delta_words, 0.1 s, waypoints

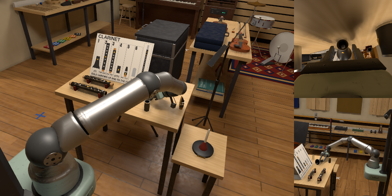R 70 696 1002, -62 61 49, -66 -7 -75, 58. Base. Camera 1467, 4 58 81, 100 -6 0

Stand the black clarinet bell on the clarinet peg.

R left 3 down 3 away 3 tipaway 0 close 7 B500500500
